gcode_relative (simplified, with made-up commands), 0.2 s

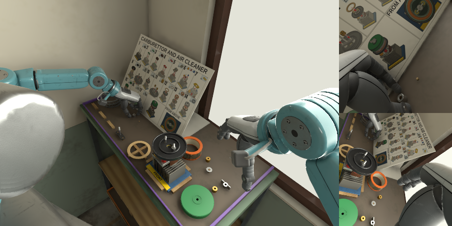R 400 -304 265, 0 0 -100, 84 54 0, 96, tips 15 -18 120, 21 111 121, 4 111 123. L 668 115 27, 5 -5 -100, -67 73 -7, 11, tips 15 -29 125, 15 -65 125, 7 -44 74. Base. Camera 82 -282 620, 71 28 -64, 40 -92 4

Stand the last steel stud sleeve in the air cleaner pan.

T2 G91 G1 X0.0 Y0.0 Z0.0 A0.0 B0.0 C0.0 S0.0
T2 M100 (thumb) -0.2 -3.9 0.0
T2 M100 (index) 0.1 3.9 0.0
